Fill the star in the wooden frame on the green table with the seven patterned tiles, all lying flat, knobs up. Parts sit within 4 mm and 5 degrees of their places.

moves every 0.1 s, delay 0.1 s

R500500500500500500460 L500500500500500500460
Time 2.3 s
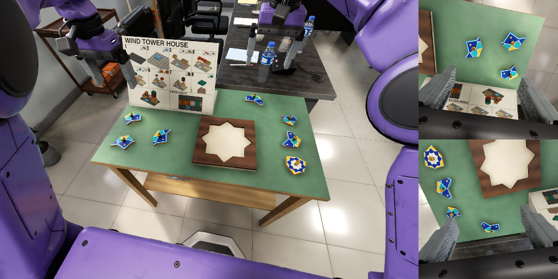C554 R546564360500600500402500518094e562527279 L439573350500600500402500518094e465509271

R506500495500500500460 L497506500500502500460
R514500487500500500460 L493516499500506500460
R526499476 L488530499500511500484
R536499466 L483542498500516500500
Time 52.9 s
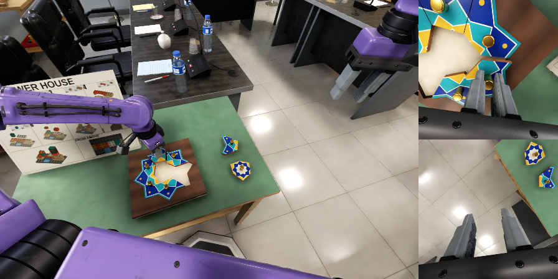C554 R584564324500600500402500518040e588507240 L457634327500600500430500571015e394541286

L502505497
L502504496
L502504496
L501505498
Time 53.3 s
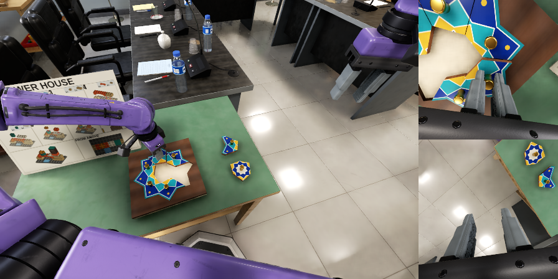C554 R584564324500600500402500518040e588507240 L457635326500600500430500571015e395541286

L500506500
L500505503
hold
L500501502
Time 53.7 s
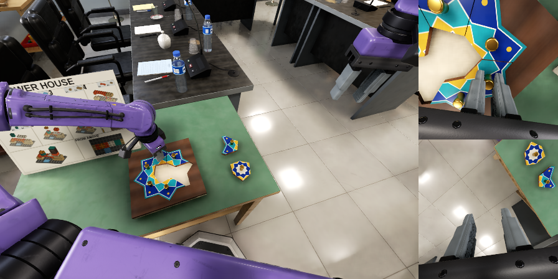C554 R584564324500600500402500518040e588507240 L457637326500600500430500571015e395541287

hold
hold
L500500500500500500525
hold
hold
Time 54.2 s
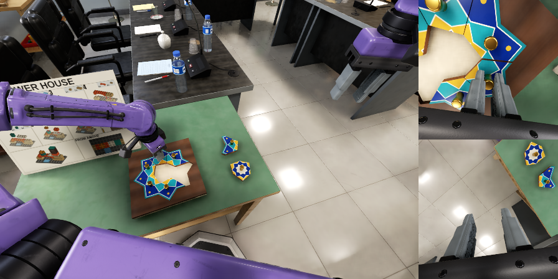C554 R584564324500600500402500518040e588507240 L457637327500600500430500571015e395541288

hold
L500493500e495501496
L500480500
L506473501500502500500
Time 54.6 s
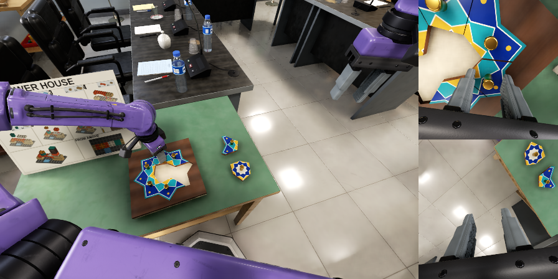C554 R584564324500600500402500518040e588507240 L457637327500600500430500571040e395542287

L517476504500507500500
L531485508500513500500
L545493512500519500500
L555497515500524500500e544494535
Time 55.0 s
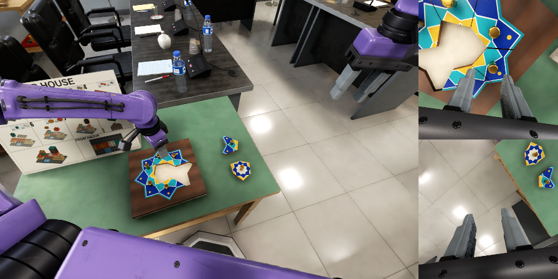C554 R584564324500600500402500518040e589507241 L462629328500600500434500575040e398538288

L562499516500527500500e549499537
L564500516500528499500e551505536
L566501515500528499500e552507532
L566501515500528499500e552511529
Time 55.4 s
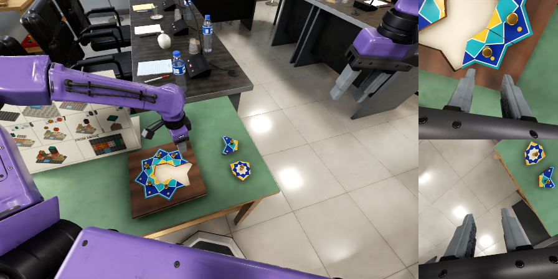C554 R584565324500600500402500518040e588507240 L481628333499600500459500591040e414537300

L566500516501528499500e553513525
L566500516500528499500e553517522
L566500517500528499500e552519518
L562502515500526499500e551521515
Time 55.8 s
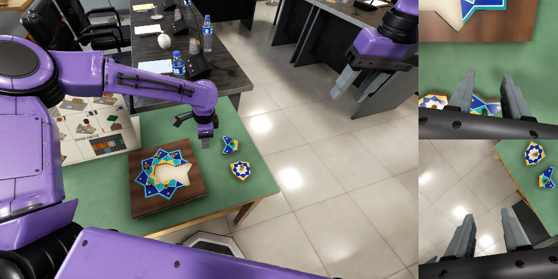C554 R584564324500600500402500518040e588507240 L503628338499600500490500600040e432541309

L555504514501524499500e547522511
L545507511501519499500
L534510509501515499500
L522510507501510499500
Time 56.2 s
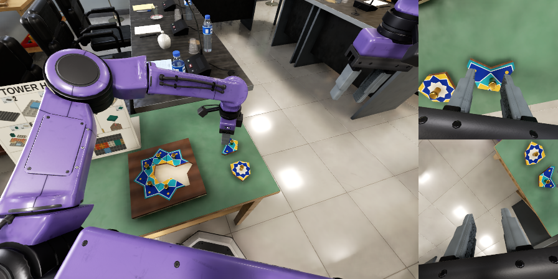C554 R584564324500600500402500518040e588507240 L522629343499600499519501598040e449548313

hold
hold
hold
hold
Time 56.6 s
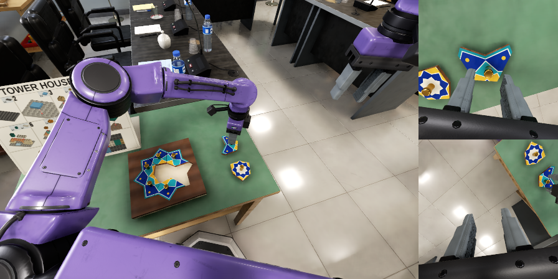C554 R584564324500600500402500518040e588507240 L528632344500600500527500596040e454551314

L500511500
L500521500
L500525500
L500520500
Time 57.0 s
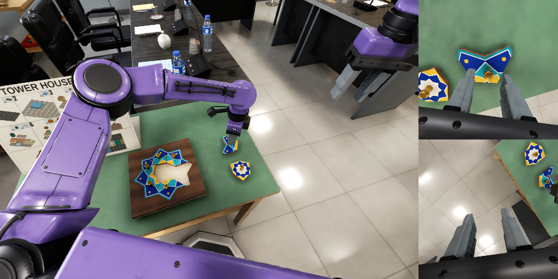C554 R584564324500600500402500518040e588507241 L528635345500600500527500596040e455552314

L500512500
hold
hold
L499500500500500500460
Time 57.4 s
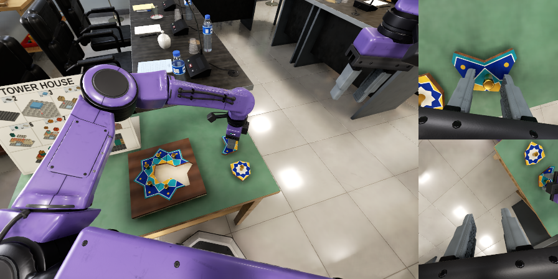C554 R584564324500600500402500518040e588507240 L528640344500600500527500596040e456555315

hold
hold
hold
L500498500
L500490500
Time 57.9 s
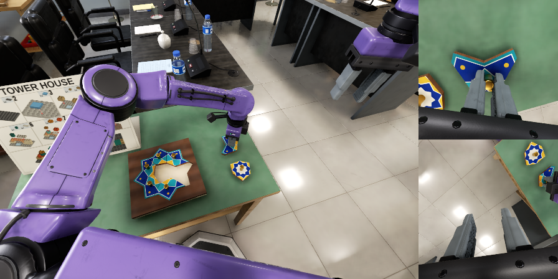C554 R584564324500600500402500518040e588507240 L528640344500600500527500596014e456555315

L500479500e495491498
L500464500e494486497
L500457500
L501465499
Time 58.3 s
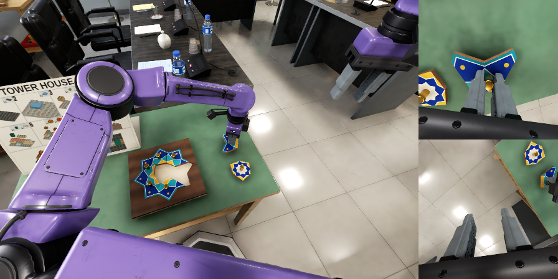C554 R584564324500600500402500518040e588507240 L528635345500600500527500596014e454553314

L500481499
hold
hold
hold
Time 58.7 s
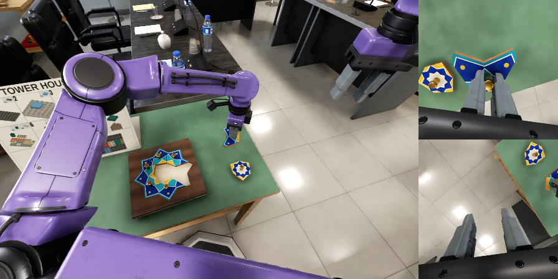C554 R584565324500600500402500518040e588507241 L528626344500600500527500596014e453549313

hold
L495499496500490500500
L489500492500479500500
L481499487500466500500
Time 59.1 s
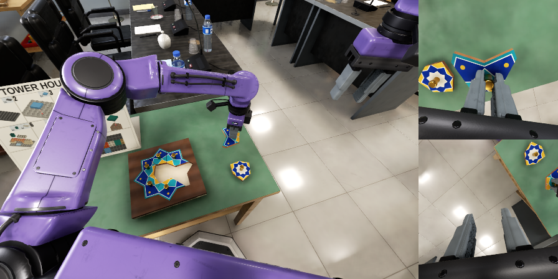C554 R584565324500600500402500518040e588507240 L527626344500600500522500597014e453548313

L475500483500457500500e482476491
L472499480500450500500e481473488
L470499479500446500500e482471485
L469499478499445500500e484469481
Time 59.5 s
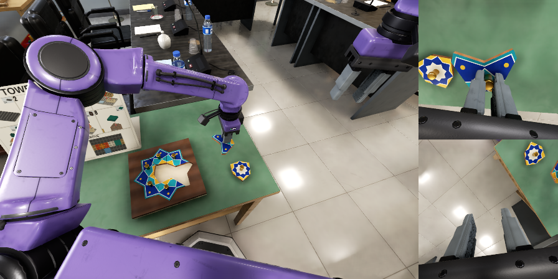C554 R584565324500600500402500518040e588507240 L519626338500600501472499596014e448541310

L469499478499444500500e487469479
L469500478499444500500e489469477
L469499478499444500500e492469475
L469499478499445501500e494470473
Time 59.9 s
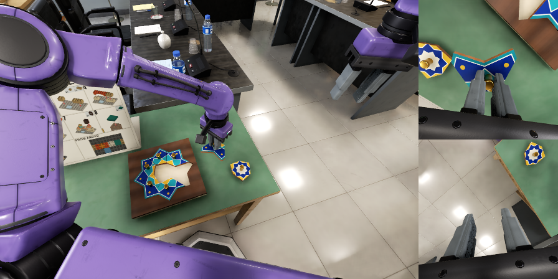C554 R584564324500600500402500518040e588507240 L509626331501600500419500559014e443530303

L469499478500445501500e496471471
L469500478500444501500
L469500478500444500500
L469499479500444500500
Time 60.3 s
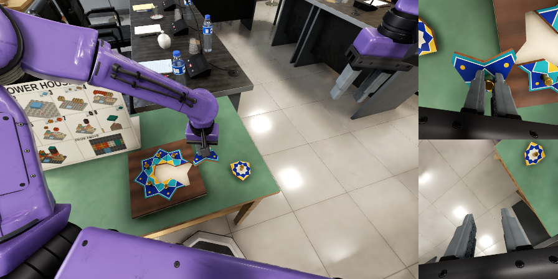C554 R584564324500600500402500518040e588507240 L498626323500600500400500497014e441519293

L469499479500445500500e504476467
L469499479500445500500e504479467
L470500478499446500500
L473500480499450500500
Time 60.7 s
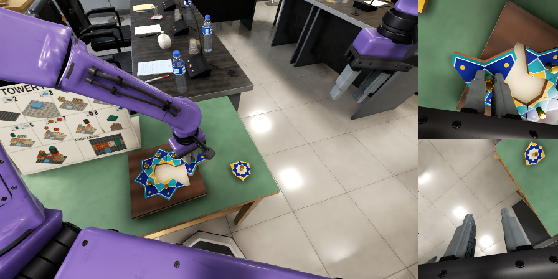C554 R584565324500600500402500518040e588507241 L488626316500600500422500437014e442511282

L476500483500457500500
L481504487500466501500
L486510491500476501500
L492517495500486500500
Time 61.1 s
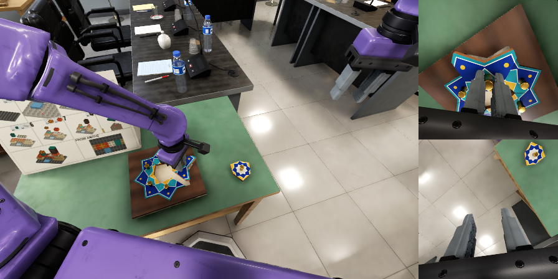C554 R584565324500600500402500518040e588507241 L480627311500600500462500408014e445506272

L497520497500494500500
L499517499
L500511500
hold
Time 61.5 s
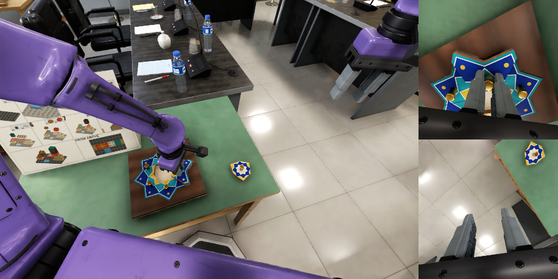C554 R584565324500600500402500518040e588507240 L478633310500600500470500405014e449507274

hold
hold
L500502500
L500504500
L498505500
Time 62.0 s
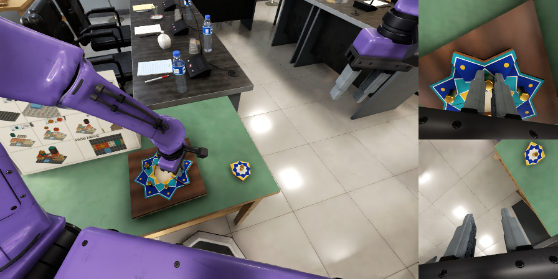C554 R584565324500600500402500518040e588507240 L479634310500600500470500405014e450508275

L496504501
L496504501
L498505500
L502505500
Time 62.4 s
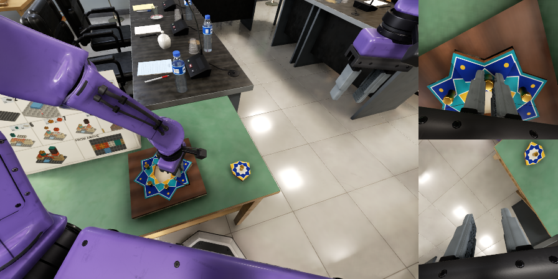C554 R584565324500600500402500518040e588507240 L478636310500600500470500405014e451508277

L504505499e502503505
hold
L502501499
L501500500
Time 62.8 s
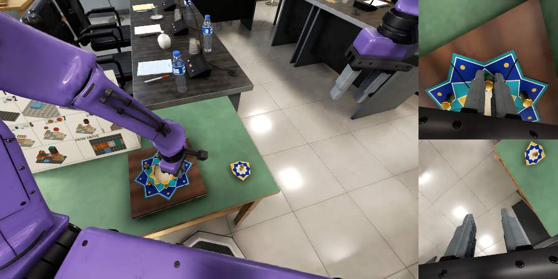C554 R584565324500600500402500518040e588507240 L478637310500600500470500405014e452509278

hold
hold
L501500500500500500525
hold
hold
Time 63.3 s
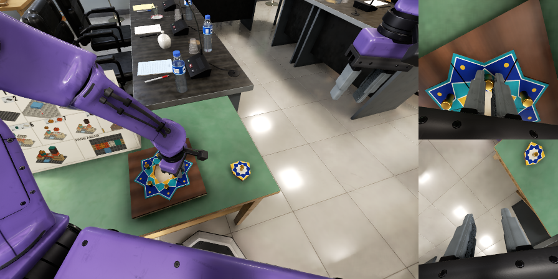C554 R584564324500600500402500518040e589507240 L479637310500600500470500405016e452509278

hold
L500498500
L500487500
L502475500500501500500
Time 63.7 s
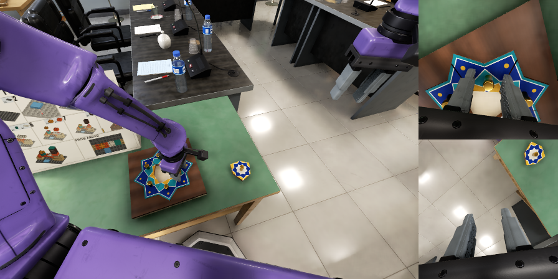C554 R584564324500600500402500518040e588507240 L479637310500600500470500405039e452509278

L510473501500508500500
L521479501500517500500
L536489504500528500500
L547496505500537500500
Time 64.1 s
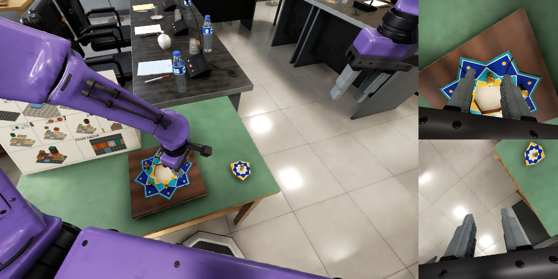C554 R584564324500600500402500518040e589507241 L483629311500600501459500409039e448507274

L555499506499543500500e513515528
L559500506499545500500e514518531
L560500506500546499500e516521532
L561500506500547499500e520523530
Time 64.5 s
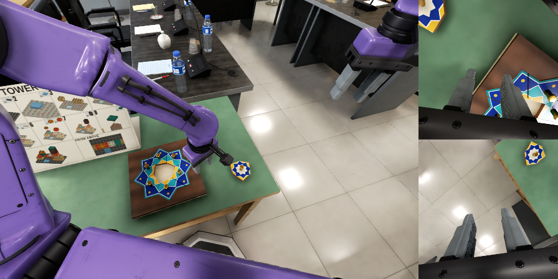C554 R584564324500600500402500518040e588507240 L501628312499600500421499439039e452511281

L561500506500547499500e522525529
L560500506500546500500e524528528
L554503506500542500500
L547506505500536499500
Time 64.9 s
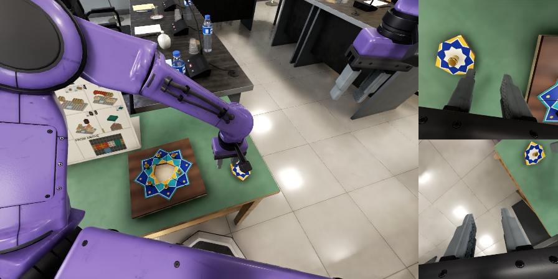C554 R584565324500600500402500518040e588507240 L522629314499600500401499490039e460519291

L536509504500528499500
L526510502500521499500
L515508501
L507504500500506499500
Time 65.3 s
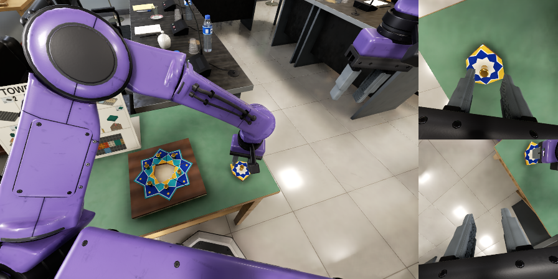C554 R584565324500600500402500518040e588507240 L534631316499600500403500523039e467528297

hold
L500500500
hold
hold
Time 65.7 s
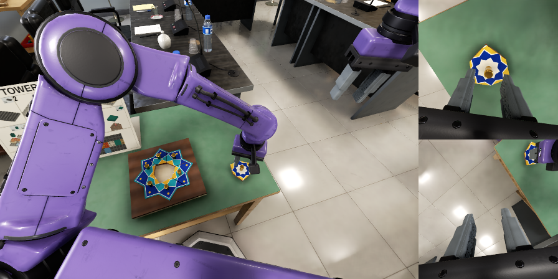C554 R584565324500600500402500518040e588507241 L535632316500600500403500526039e468529298

L500511500
L500521500
L499525500
L500521500
hold
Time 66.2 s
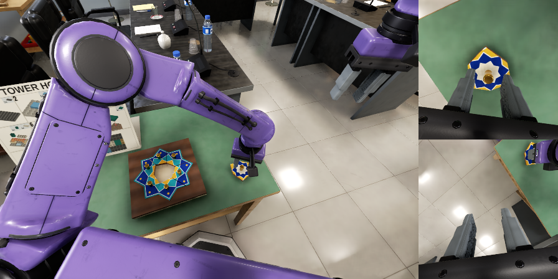C554 R584565324500600500402500518040e588507240 L535637316500600500403500526039e470532299

L500505500
hold
L499500500500500500460
hold
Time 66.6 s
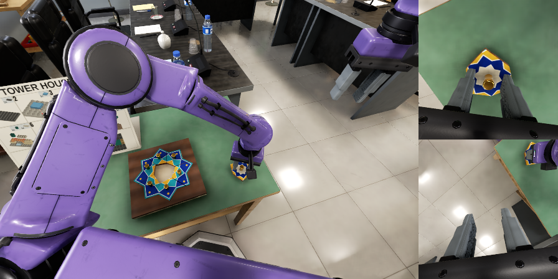C554 R584565324500600500402500518040e588507241 L535640316500600500403500526039e471533299

L500500500
hold
L500498500e499501501
L500490500e496497500
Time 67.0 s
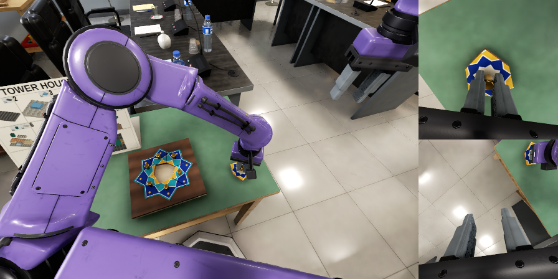C554 R584565324500600500402500518040e588507241 L535640316500600500403500526015e471533299

L500479500e492492497
L500465500e488485493
L500457499e486482491
L500465499e489486493
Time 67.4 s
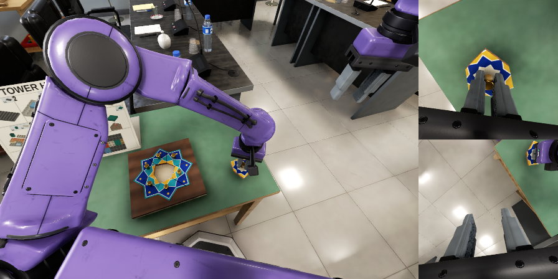C554 R584564324500600500402500518040e588507240 L535633316500600500403500526015e469530298

Le494493496
L500495500500500501500
L500499501
hold
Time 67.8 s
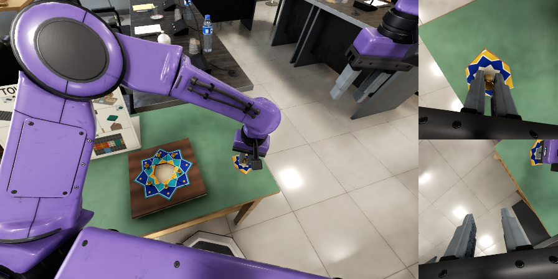C554 R584564324500600500402500518040e588507240 L535626316500600500403500526015e466527297

hold
L488500499
L476500499500501500500
L460500498500503500500e467488500
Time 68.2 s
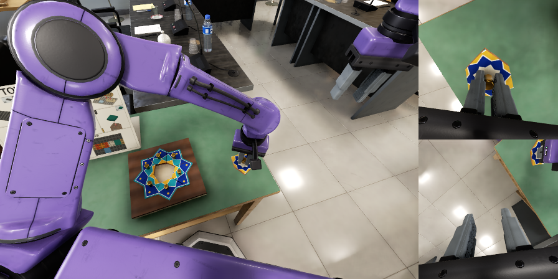C554 R584564324500600500402500518040e588507240 L533626316500600500403500526015e466526296

L449499497500504500500e458487500
L441499496500504500500e450487497
L437500496500504500500e447489494
L435500496500504500500e445491491
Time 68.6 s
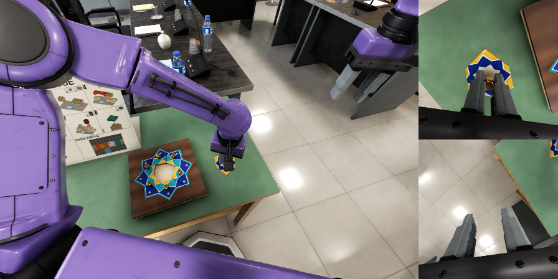C554 R584565324500600500402500518040e588507240 L516626315501600500405500530015e453522296

L435500496500505501500e444493488
L434499496500505501500e444496485
L434499496499505501500e443499482
L434499497499504501500e441503479
